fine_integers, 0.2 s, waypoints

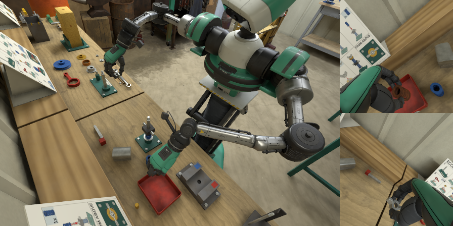R 451 -365 251, -1 0 -100, 100 -9 -1, 16, tips 15 29 124, 24 59 126, 6 61 125, -10 43 56, -22 42 51. L 572 80 126, -1 0 -100, -100 8 1, 24, tips 14 -25 124, 25 -64 126, 6 -64 125, -10 -43 56, -22 -41 51. Camera 780 274 755, -52 -43 -74, -72 69 10
45136,-36534,25149,-23134,-21125,155,1573,1465,2908,12402,2356,5887,12568,555,6073,12499,-992,4336,5555,-2189,4212,5080,57215,8015,12638,21217,-23025,-75,2355,1440,-2528,12418,2457,-6401,12567,587,-6367,12484,-973,-4279,5586,-2190,-4141,5139

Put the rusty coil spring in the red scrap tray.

45131,-36551,25227,-23138,-21129,153,58,1687,4878,11801,2147,4790,12156,523,5206,12114,-1004,4364,5538,-2152,4211,5078,58870,10859,8870,21247,-23037,-10,904,1679,-4581,11833,2218,-5270,12256,561,-5642,12192,-983,-4303,5570,-2157,-4142,5138
